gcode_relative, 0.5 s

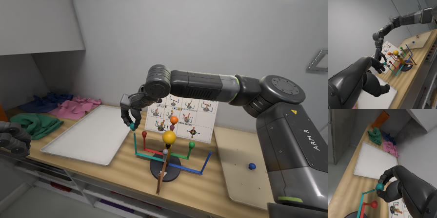R 522 -68 982, 0 0 -100, 82 58 0, 17, tips 15 31 124, 24 62 125, 6 64 125, -10 43 56, -22 42 51. L 375 169 1078, 16 -39 -91, -33 84 -42, 42, tips 15 -18 124, 24 -75 125, 6 -75 125, -10 -40 66, -22 -39 59. Base. Head -23 23. Camera 171 -35 1275, 77 -36 -53, -38 -92 7

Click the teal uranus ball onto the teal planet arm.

T1 G91 G1 X-0.7 Y0.0 Z-0.9 A-0.1 B0.1 C0.0 S1.7
T2 G91 G1 X0.0 Y0.0 Z0.0 A0.0 B0.0 C0.0 S42.3
